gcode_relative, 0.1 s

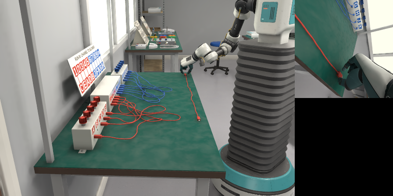R 226 -463 26, -37 -38 -85, 72 -69 0, 12, tips 15 28 125, 15 66 125, 6 44 75, -10 40 66, -21 39 59. Base. Camera 1607 720 507, -61 -71 -35, -75 66 -1

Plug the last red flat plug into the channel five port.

G91 G1 X0.2 Y0.2 Z-3.0 A0.0 B0.0 C0.0 S11.7
